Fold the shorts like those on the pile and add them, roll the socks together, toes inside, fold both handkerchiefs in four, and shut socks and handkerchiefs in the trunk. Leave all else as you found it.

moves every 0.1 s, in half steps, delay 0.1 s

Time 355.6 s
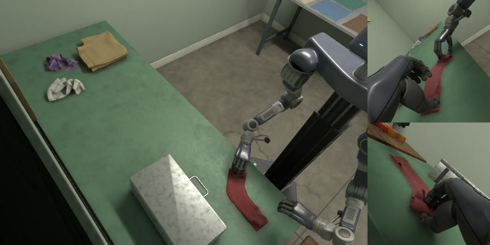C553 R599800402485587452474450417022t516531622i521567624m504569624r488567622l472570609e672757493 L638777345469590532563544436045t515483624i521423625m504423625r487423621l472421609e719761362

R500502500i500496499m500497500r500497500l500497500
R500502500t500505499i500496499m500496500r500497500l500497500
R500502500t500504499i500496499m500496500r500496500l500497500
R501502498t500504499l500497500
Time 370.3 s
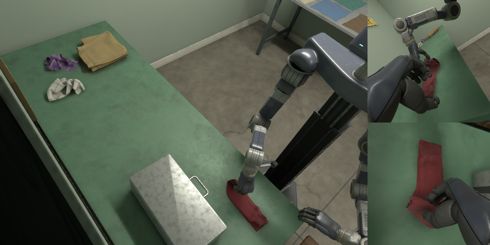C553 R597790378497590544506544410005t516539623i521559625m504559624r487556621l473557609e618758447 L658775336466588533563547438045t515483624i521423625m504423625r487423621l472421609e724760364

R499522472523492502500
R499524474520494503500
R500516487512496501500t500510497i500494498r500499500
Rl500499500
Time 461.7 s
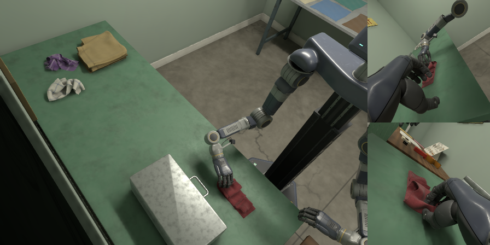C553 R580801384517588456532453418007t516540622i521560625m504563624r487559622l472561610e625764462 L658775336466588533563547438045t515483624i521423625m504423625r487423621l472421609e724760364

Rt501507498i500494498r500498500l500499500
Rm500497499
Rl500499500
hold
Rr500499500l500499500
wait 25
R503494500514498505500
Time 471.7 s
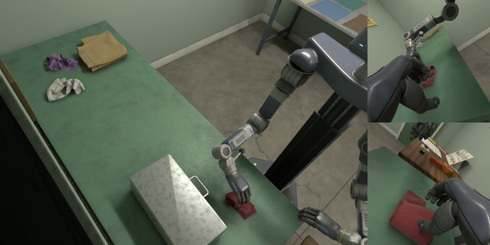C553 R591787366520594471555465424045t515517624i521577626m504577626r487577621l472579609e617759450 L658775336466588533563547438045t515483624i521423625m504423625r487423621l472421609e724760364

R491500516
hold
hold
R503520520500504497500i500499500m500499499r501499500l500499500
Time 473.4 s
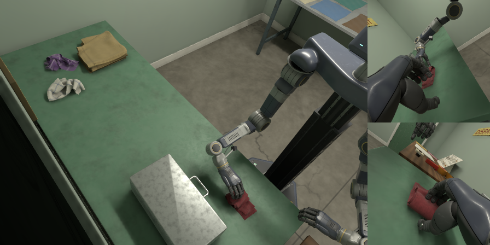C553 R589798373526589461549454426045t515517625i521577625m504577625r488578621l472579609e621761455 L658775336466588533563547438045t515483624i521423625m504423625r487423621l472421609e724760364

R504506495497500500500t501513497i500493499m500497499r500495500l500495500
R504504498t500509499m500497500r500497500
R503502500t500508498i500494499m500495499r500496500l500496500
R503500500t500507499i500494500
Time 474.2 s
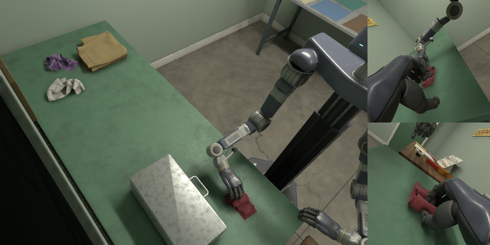C553 R590800372526588460549453426018t516535622i521567625m504570624r488568621l472569609e621761455 L658775336466588533563547438045t515483624i521423625m504423625r487423621l472421609e724760364

R503502500t500505499m500496500r500496500
R502502497i500495499r500497500l501498500
R502502497t501505499i500494499m501497500r500497500l501498500
R504504498t501505499r500497500
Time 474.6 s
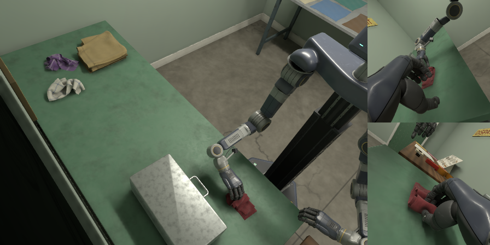C553 R590800371526588460549453426014t516537622i521565625m504566625r488564622l472565609e621761454 L658775336466588533563547438045t515483624i521423625m504423625r487423621l472421609e724760364

Rt501506499m500497500r500497500l500498500
R504504498i499494498m500497499r500497500l500498500
Rt500507498i499493498m500497499
Rm500497499r500497500l500498500
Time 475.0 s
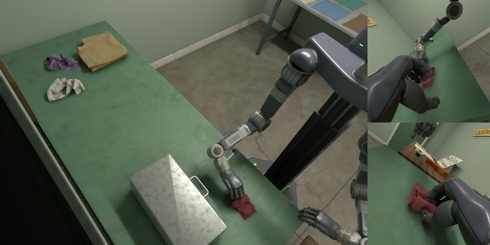C553 R591800370526588460549453427012t516537622i521564625m504565625r488562622l473563609e621761454 L658775336466588533563547438045t515483624i521423625m504423625r487423621l472421609e724760364

R502504501
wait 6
Rm500497499
hold
hold
Rt501507498
hold
hold
R504496498512498507500
R506490495522498514500
R506486492527500518500
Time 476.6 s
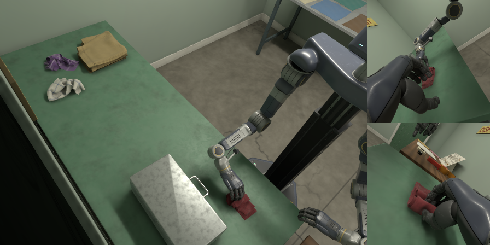C553 R591799370523591466551459424012t516537622i521563625m504564625r488561622l473561609e621761454 L658775336466588533563547438045t515483624i521423625m504423625r487423621l472421609e724760364

R506484492527500518500i500493499r500498499
R508484493527498518500
R508484493527498518500i500493498m500497499l500499500
R506486492525498516500t501509498i500493498r500498500
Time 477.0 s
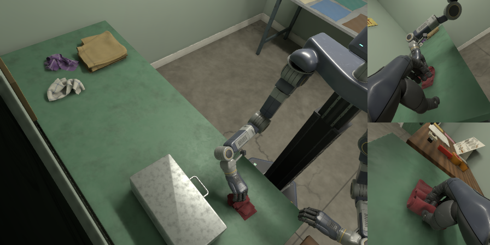C553 R592797369510598485555482419011t516536623i521562625m504563624r487560622l473561609e620760452 L658775336466588533563547438045t515483624i521423625m504423625r487423621l472421609e724760364

R509486492525498516500t501509497
R510488490524500518500t501510497
R510488490524500518500m501497500l500499500
R510490490527498518500
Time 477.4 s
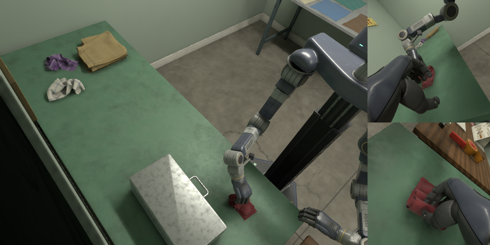C553 R593794367497600504557505418010t516536623i521561625m504562624r487559622l472560609e617758447 L658775336466588533563547438045t515483624i521423625m504423625r487423621l472421609e724760364

R511492488527498518500i500493498
R511494488524498518500t501510497m500497499r500498500
R510496490524498518500
R510498490524498518500t501511497i499493498l500499500
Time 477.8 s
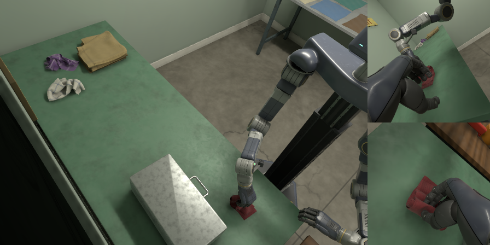C553 R595793365484596524556529422010t516536623i522561625m504561625r487558622l472559609e615754440 L658775336466588533563547438045t515483624i521423625m504423625r487423621l472421609e724760364

R511498488524498518500m500497499
R511498488526498519500
R512498487524498518500t501512496m500497499r500498499l500499500
R512500487521498516500i500493498
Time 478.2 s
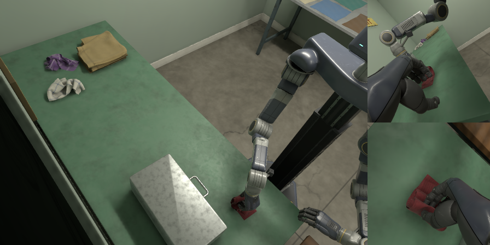C553 R596792362471586541551551431010t516536624i521560625m504561625r487557622l472558609e614748432 L658775336466588533563547438045t515483624i521423625m504423625r487423621l472421609e724760364

R514502485516498512500m500497499
R516504482513498510500
R517508480510498507500
R517510480508498506500i499493498
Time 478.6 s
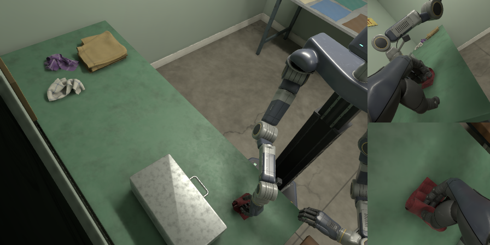C553 R599793359463578551547563438009t516536624i521560625m504561624r487557622l472558609e615741423 L658775336466588533563547438045t515483624i521423625m504423625r487423621l472421609e724760364

R517510480507498508500
R517510480508498509500
R515510484508498506500m500497499
R509506492505500504500
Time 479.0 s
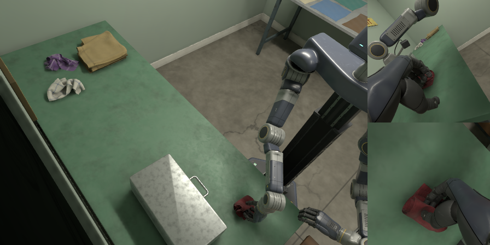C553 R602795354458572556544570444009t516536624i521560625m504560624r487556622l472558609e619734415 L658775336466588533563547438045t515483624i521423625m504423625r487423621l472421609e724760364

hold
hold
hold
R502498504
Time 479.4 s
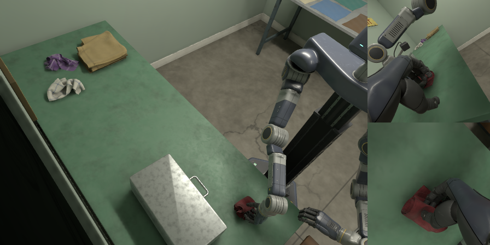C553 R603796353457570557543571444009t516536624i521560625m504560624r487556622l472558609e621731412 L658775336466588533563547438045t515483624i521423625m504423625r487423621l472421609e724760364

hold
hold
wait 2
R502498501492500494500
R504496498486500489500t500509497i500494499m500498500r501500500l500501500
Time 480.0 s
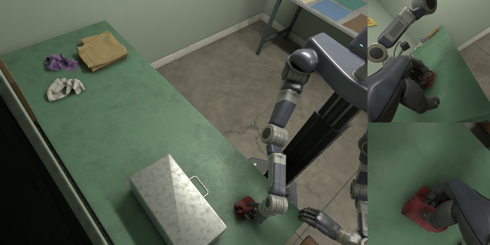C553 R603796353457570557543571444009t516536624i521560625m504560624r487556622l472558609e621731412 L658775336466588533563547438045t515483624i521423625m504423625r487423621l472421609e724760364

R505496496481500488500t500502499i500499499m500501500r500504500l500505500
R505498496481500488500t499495500i500504500m500504500r500508500l500508500
R505498496482500487500t499494500m500504500r500508500
R505498496482500487500t499493500i500505500m500504500l500506500
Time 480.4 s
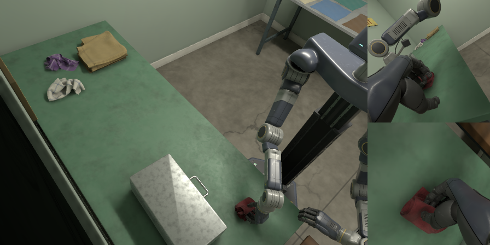C553 R604796352464580547549560436013t515534624i521561625m504562625r487560622l472562609e618738418 L658775336466588533563547438045t515483624i521423625m504423625r487423621l472421609e724760364

R504498498484500488500t500494500r500503500
R504498498484500488500t500495500i500503500m500502500r500503500l500504500
R505498496482500487500t500496500
R505498496482500487500t500497500i500502500m500502500r500503500l500503500
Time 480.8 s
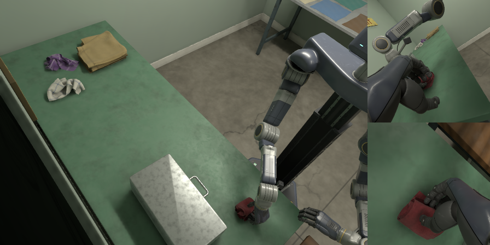C553 R605796350472589536554546430026t515525624i521566625m504566625r487566622l472568609e617742423 L658775336466588533563547438045t515483624i521423625m504423625r487423621l472421609e724760364

R505500496482500487500
R505500496482500487500t500498500i500502500m500503500r500502500l500503500
R504500498485500486500i500502500
R504500498485500486500t500498500i500503500m500503500r500502500l500502500
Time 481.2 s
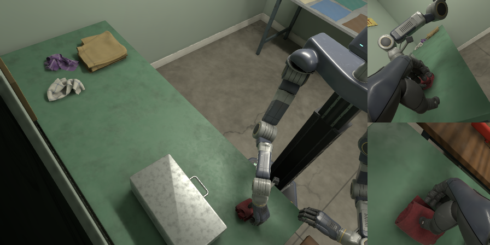C553 R607796348481595524558531424032t515522624i521568625m504568625r487569622l472571609e617746427 L658775336466588533563547438045t515483624i521423625m504423625r487423621l472421609e724760364

R505502496482500487500r500502500
R505502496484500488500t501500500
R503500500490500493500t501502500
hold
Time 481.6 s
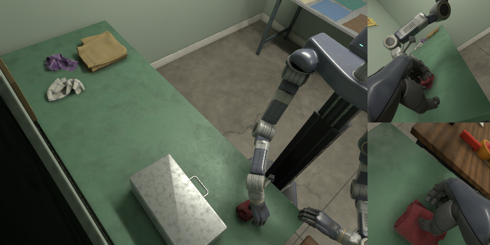C553 R608796346491599513560516422038t515519624i521571625m504571625r487572622l472573609e618749431 L658775336466588533563547438045t515483624i521423625m504423625r487423621l472421609e724760364

Rt500504500
hold
Rt500504500
Ri500501500m500501500r500501500l500502500
R500488503495502496500
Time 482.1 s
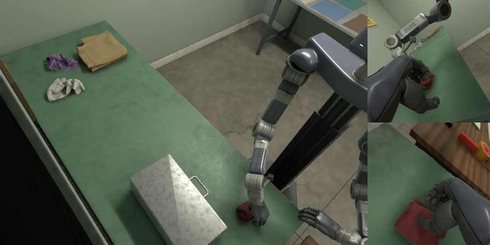C553 R608797346491599511560514422035t515521624i521571625m504571625r487572622l472573609e618750431 L658775336466588533563547438045t515483624i521423625m504423625r487423621l472421609e724760364

R499472504490502493500t500501500i500501500m500502500r500502500
R498466506487504490500i500501500r500501500
R497466508487504490500t499499500i500501500r500501500l501501500
R497470510487506490500t500497500i500502500m500502500r500502500l501502500
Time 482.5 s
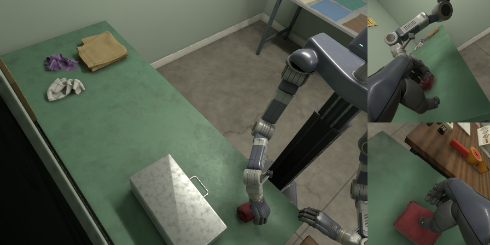C553 R608791346497600504559505419036t515522624i521573625m504573625r487573622l472575609e618751433 L658775336466588533563547438045t515483624i521423625m504423625r487423621l472421609e724760364

R493474512486508492500i500501500m500501500r500501500
R489480522486508492500t500495500i500504500m500503500r500504500l500504500
R483480532486510489500t500498500i500501500m500501500r500501500l500501500
R476484545486510489500t500495500i500504500m500504500r500504500l500504500
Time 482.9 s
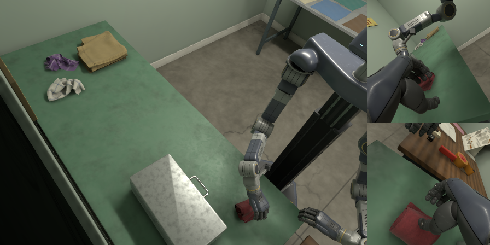C553 R606786349503600494554493416042t515518624i521576625m504576625r487576622l473578610e619755439 L658775336466588533563547438045t515483624i521423625m504423625r487423621l472421609e724760364

R472488551484510491500i500503500r500503500
R480492537489506494500
R492496517497502498500
hold
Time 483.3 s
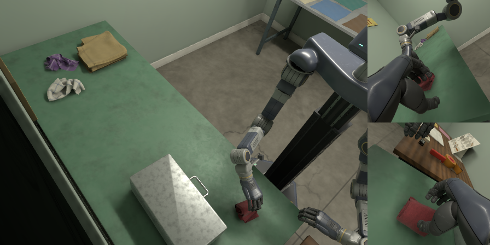C553 R602784357508598484549482414049t515515624i521579625m504579625r487579622l473581610e622759447 L658775336466588533563547438045t515483624i521423625m504423625r487423621l472421609e724760364

hold
hold
hold
hold
hold
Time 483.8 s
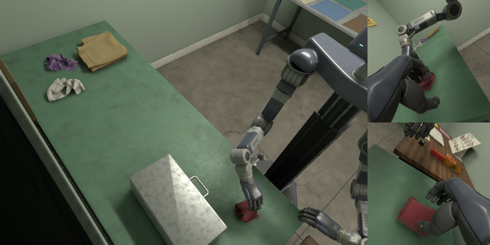C553 R602784357509598485549482414049t515514624i521579625m504579625r487579622l473581610e622759447 L658775336466588533563547438045t515483624i521423625m504423625r487423621l472421609e724760364

hold
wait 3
R485470526498514499500 L493478500498486499500t500501500m500499500r500499500l500499500e504500505
R472442551498526499500 L486460495498474496500i500499500r500498500l500498500
R468434563498532499500 L482454497498470496500t500501500m500499500
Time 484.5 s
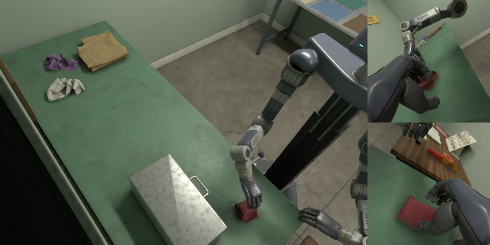C553 R599779360508598484542482411049t515514624i521579625m504579625r487579622l473581610e623760448 L656772335465589530567546442046t515484624i521423625m504423625r487422621l472420609e724760365

R469440562498532499500 L481456498497470498500t500502500i500498500m500499500
R469446562498532499500 L482460497497470498500i500499500m500499500
R470452560498530499500 L482464497498470496500i500499500m500499500r500499500l500499500
R472460561497530500500 L484470501498470496500m500499500e467514530
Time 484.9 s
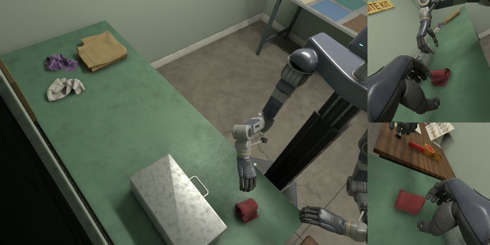C553 R592767374504598480520480404049t515514624i521579625m504579625r487579622l473581610e626762454 L652763334462590520580543458049t515485624i521421625m504421625r487421621l472419609e723761369

R472468561497532500500 L485476504498470496500e454518538
R475474564497532500500 L485480506498472496500e454516535
R474476565497534500500 L485482506498472496500e460512533
R476478565497534500500 L484484508501472496500e463510532
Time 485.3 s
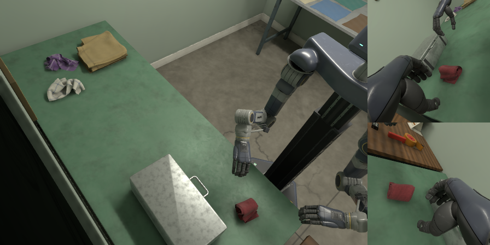C553 R586760387499597478496477403050t515514624i521579625m504579625r487579622l473581610e630764460 L649758334461592511588540477050t515486624i521421625m504421625r487420621l472418609e714765376

R479480564496534502500 L484484508501472496500e464506531
R479482564498532503500 L483486510499474494500e466504532
R480482567496532502500 L483486512499474494500e470502533
R481484568496534502500 L482488514499474494500
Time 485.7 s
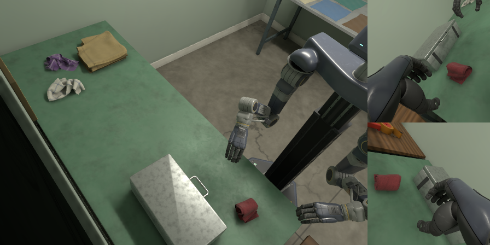C553 R581756401491597476472475408050t515514624i521579625m504579625r487579622l473581610e636766466 L645755335463593503593537496050t515486624i521421625m504421625r487420621l472418609e707766383

R482486567497534500500 L482490514499472494500
R484488568497534500500 L482490517498472496500
R486492569496534502500 L482492517498474496500
R486494569496532502500 L483494520499474494500
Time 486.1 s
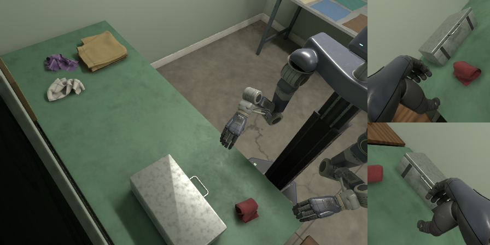C553 R577753416484596476449471419050t515514624i521579625m504579625r487579622l473581610e643766471 L641753338467594495593533515050t515486624i521421625m504421625r487420621l472418609e701766392

R488496566496530502500 L486496519501474496500
R493498540499520502500 L492498511500484497500
R498500513
hold
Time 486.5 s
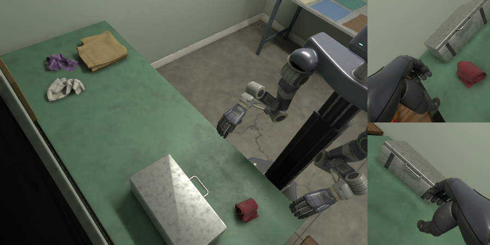C553 R574752427479595477435469430050t515514624i521579625m504579625r487579622l473581610e651766475 L638752341471595490591530529050t515486624i521421625m504421625r487420621l472418609e697764401

hold
R503498500
L503498502
R503498502
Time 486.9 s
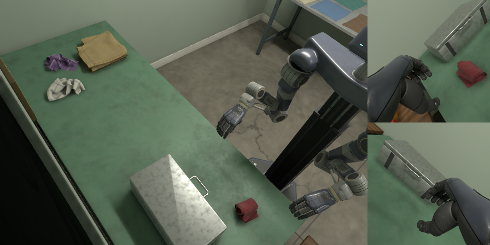C553 R574752426479595478435469430050t515514624i521579625m504579625r487579622l473581610e651766475 L638752340471595490591530529050t515486624i521421625m504421625r487420621l472418609e697764401

L504500501
L504500501
hold
hold
B500499500
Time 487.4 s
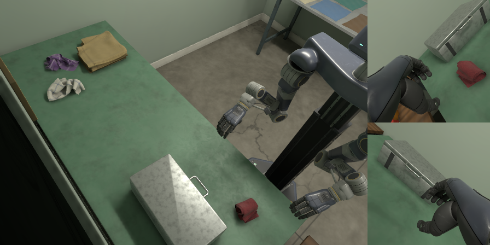C553 R574752427479595478436469430050t515514624i521579625m504579625r487579622l473581610e651766475 L639752340471595490591530529050t515486624i521421625m504421625r487420621l472418609e697764401

B501495500
B502490501
B502485501
B503480501
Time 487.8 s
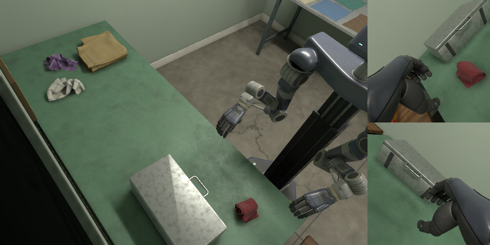C553 R573752428479595478436469430050t515514624i521579625m504579625r487579622l473581610e649766477 L638752341471595491591531529050t515486624i521421625m504421625r487420621l472418609e696764403

B504475501
B505470502
B505466503
B506461503
